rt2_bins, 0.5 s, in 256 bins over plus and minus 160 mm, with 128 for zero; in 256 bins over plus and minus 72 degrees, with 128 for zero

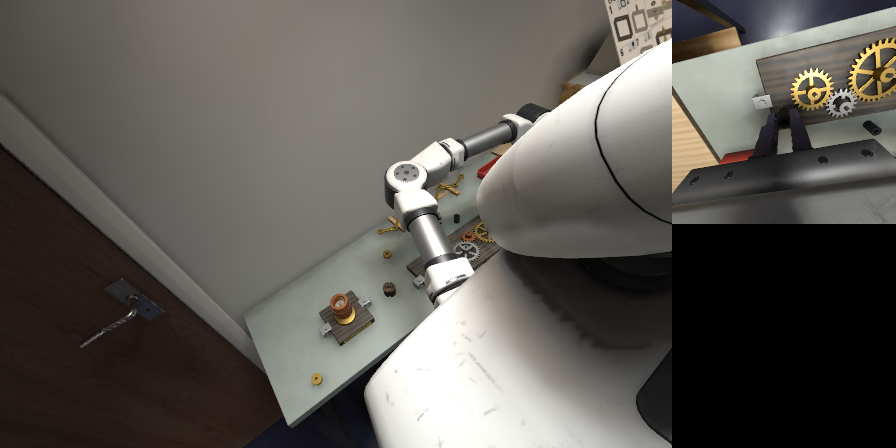R 505 -498 69, 0 0 -100, 5 100 0, 17. Base. Camera 148 202 746, 68 -26 -68, -56 -79 -26

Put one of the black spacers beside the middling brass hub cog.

0 128 128 118 128 128 128 254 128 128 128
